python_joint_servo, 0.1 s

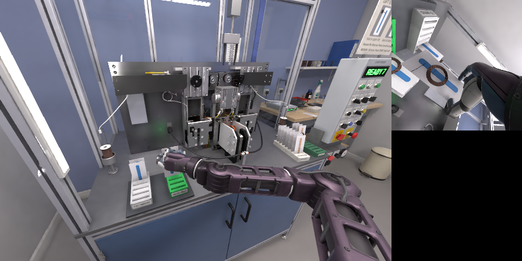R joints 77 59 -81 127 -2 -30 -5, 552 -88 212, 100 0 0, 0 100 0, 31, tips 12 10 94, 12 69 95, 5 38 53, -8 35 48, -18 35 43. Torso joints 623. Base. Head -20 26. Camera 137 -34 496, 85 -31 -44, -34 -94 0
arm.servo_j([1.349, 1.035, -1.409, 2.220, -0.028, -0.529, -0.093])
arm.gripper.move(0.031)
arm.move_thumb(0.012, 0.010, 0.094)
arm.move_index(0.012, 0.069, 0.095)
arm.move_middle(0.005, 0.038, 0.053)
arm.move_ring(-0.008, 0.035, 0.048)
arm.move_little(-0.018, 0.035, 0.043)
torso.move(0.623)
base.move(0.000, 0.000, 0.000)
head.move(-0.350, 0.449)

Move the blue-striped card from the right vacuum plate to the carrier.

arm.servo_j([1.251, 1.028, -1.372, 2.144, -0.134, -0.452, -0.065])
arm.gripper.move(0.016)
arm.move_thumb(0.013, 0.014, 0.094)
arm.move_index(0.013, 0.065, 0.094)
